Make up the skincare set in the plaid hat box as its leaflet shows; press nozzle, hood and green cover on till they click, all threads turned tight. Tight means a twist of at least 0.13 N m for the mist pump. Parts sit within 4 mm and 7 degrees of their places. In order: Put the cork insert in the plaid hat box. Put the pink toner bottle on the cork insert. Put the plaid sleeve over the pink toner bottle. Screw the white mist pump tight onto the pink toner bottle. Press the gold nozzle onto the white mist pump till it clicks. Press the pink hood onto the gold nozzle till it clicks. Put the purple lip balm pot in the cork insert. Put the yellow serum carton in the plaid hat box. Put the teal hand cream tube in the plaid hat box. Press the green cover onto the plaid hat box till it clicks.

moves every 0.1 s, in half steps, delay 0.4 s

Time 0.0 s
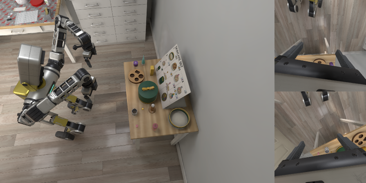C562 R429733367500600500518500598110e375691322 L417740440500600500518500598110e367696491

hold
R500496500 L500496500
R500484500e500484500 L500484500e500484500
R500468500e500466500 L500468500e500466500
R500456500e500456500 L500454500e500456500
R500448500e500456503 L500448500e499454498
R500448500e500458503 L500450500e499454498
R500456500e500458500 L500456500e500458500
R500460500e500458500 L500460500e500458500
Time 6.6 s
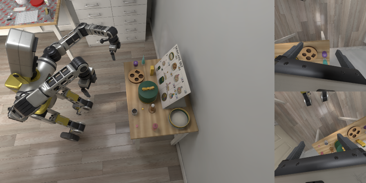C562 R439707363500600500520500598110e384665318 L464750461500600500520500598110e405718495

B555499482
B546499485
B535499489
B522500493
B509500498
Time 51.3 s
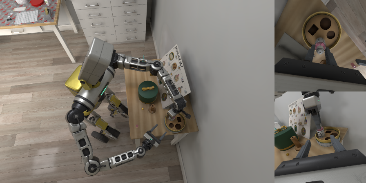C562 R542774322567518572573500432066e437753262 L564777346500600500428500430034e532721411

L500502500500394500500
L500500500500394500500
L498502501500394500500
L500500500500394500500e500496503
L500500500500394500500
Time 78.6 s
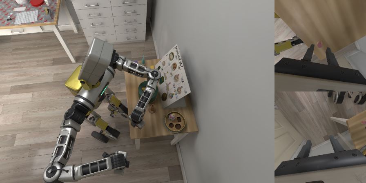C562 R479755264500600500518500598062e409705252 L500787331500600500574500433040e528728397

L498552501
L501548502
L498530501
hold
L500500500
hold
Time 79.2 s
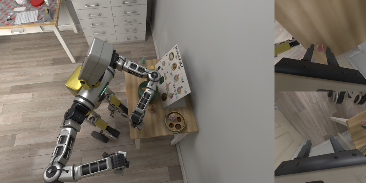C562 R479755264500600500518500598062e409705252 L499797331500600500573500432040e527732397

L500500500500500500460
hold
hold
hold
L503494500
L513470503
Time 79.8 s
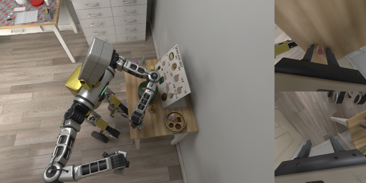C562 R479755264500600500518500598062e409705252 L499798331500600500573500432033e527733397

L529446507
L557440512
L582448517
L596452521
L596452521
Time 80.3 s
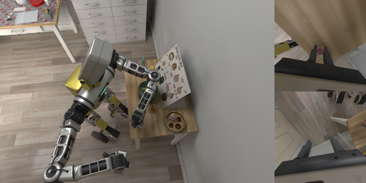C562 R479755264500600500518500598062e409705252 L502792332500600499573500432020e528730399

L596452521e509468529
L595452520
L596452521
L596454521
L596452521
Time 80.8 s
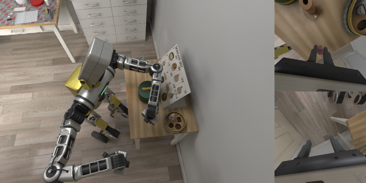C562 R479755265500600500518500598062e409705252 L526778337499600499573500432020e532722409

L593454521
L592462520
L585476518
L554502512
L521526503
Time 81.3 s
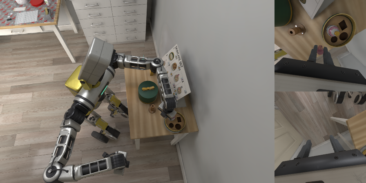C562 R479755264500600500518500598062e409704252 L552765343499600499573500432020e532716412

L503526500
hold
L500502500
hold
hold
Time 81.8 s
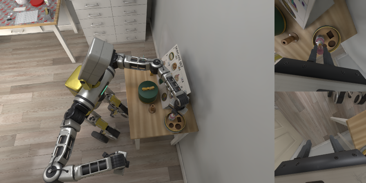C562 R479755264500600500518500598062e409704252 L564766345500600500573500432020e532717410

hold
L498502501
L497504503
L500504503
Le500490500
L500500500
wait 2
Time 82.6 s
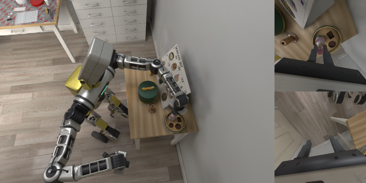C562 R479755264500600500518500598062e409704252 L564767346500600500573500432020e532717410

hold
L500500500
L500502500
L500508500
L500516500
L500522500
L500526500
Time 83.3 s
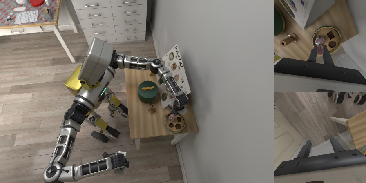C562 R479755264500600500518500598062e409705252 L564767346500600500573500432020e532716410

L500526500
L500522500
L500518500
L500522500
hold
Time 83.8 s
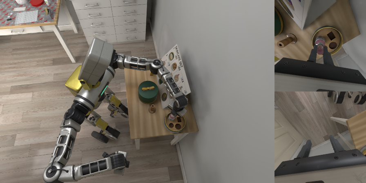C562 R479755264500600500518500598062e409705252 L564772346500600500573500432020e532719410

hold
L500506500
L500492500
L500490500
hold
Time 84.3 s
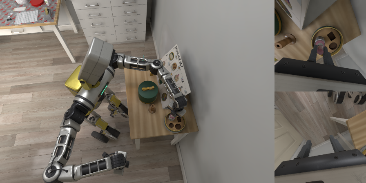C562 R479755265500600500518500598062e409705252 L564773346500600499573499432020e532719410

hold
hold
L500498500
hold
L500498500
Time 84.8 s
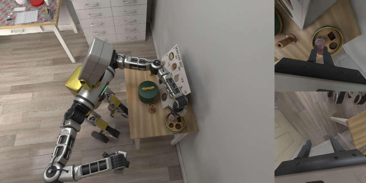C562 R479755264500600500518500598062e409705252 L564771346500600500573500432020e532719410

hold
hold
L500504500
L500508500
hold
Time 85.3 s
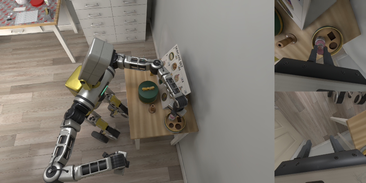C562 R479755264500600500518500598062e409705252 L564771346500600500573500432020e532718410

L500502500
hold
hold
hold
R519500526500520500500 L500500500500500500514
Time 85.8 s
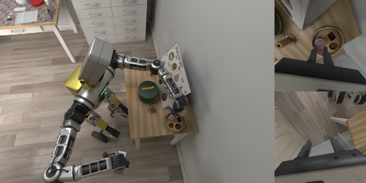C562 R480755264500600500518500598062e409705252 L564772346500600500573500432020e532719410

R539500553500542500500 L498494501
R553500573500554500500e567468512 L500470503
R557500580500562500500e575464518 L499444508
R559498583500566500500e582468523 L492444538
R560500585502566499500e582470530 L486462571
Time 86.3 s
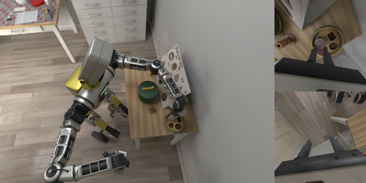C562 R482755268500600500528500596062e414703252 L564772346500600500573500432034e532719411

R562500587502564499500e582472536 L482478591
R559500583500566500500e581470544 L479486593
R559500583500566500500 L479488596
R559500583500566497500 L480490598
R560500585500566497500 L480490598
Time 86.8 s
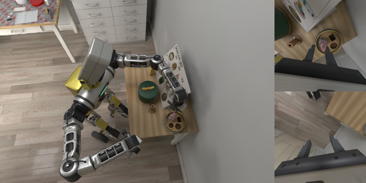C562 R498755290500600500576500565062e436694259 L562761356500600499573499432034e533714425

R559500583502566499500 L479490596
R559500583500564500500 L480490598
R559500583500564500500e564488580 L480490598e461498585
R560500585500566497500 L479490596e454498582
R559498581500564497500 L480490592e454502572
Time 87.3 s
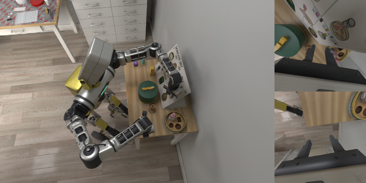C562 R514755313500600500600500509062e457689275 L557758382500600499573499432034e529715451

R547500565502550499500 L485492575
R534500547500536500500 L490494553
R516500523500520500500 L493498526
R505500506 L498500510
hold
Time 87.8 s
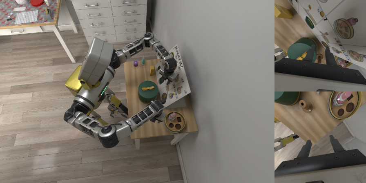C562 R530754335500600500588500452062e472688296 L551755407500600499573499432034e517715471

hold
R500500500
hold
hold
R500498500
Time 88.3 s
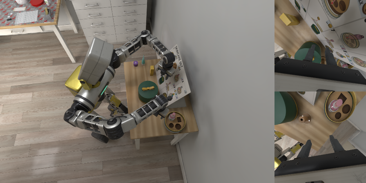C562 R533755339499600500581500441062e474689300 L550755412500600499573500432034e515715474

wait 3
B498500503
B491500513
B481500526
B470499539
R498498504 L497498503 B461498551
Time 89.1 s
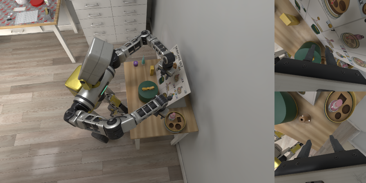C562 R533754340500600500581500442062e474688300 L550755413500600500573500432034e515715474

L497498503 B454497561
B450497568
R498500501 B446497572
B444496575
L498498501 B445496574
